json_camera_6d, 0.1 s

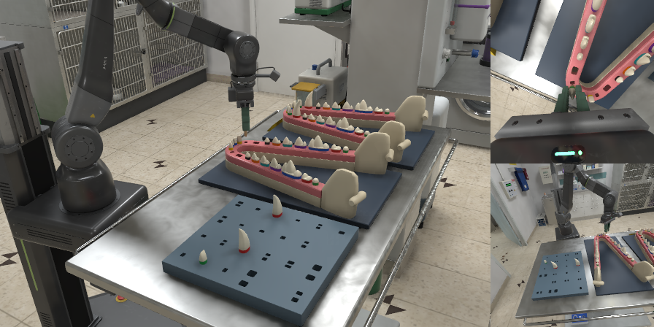R 2 -110 1362, 5 89 45, 4 45 -89, 13. Base. Camera 1494, -5 -89 -45
{"arm": {"position": [0.002, -0.110, 1.362], "rotation": [0.998, -0.059, 0.015, 0.041, 0.450, -0.892], "gripper": 0.013}, "base": [0.000, 0.000, 0.000]}

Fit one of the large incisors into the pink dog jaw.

{"arm": {"position": [0.003, -0.096, 1.369], "rotation": [0.998, -0.058, 0.016, 0.040, 0.450, -0.892], "gripper": 0.000}, "base": [0.000, 0.000, 0.000]}
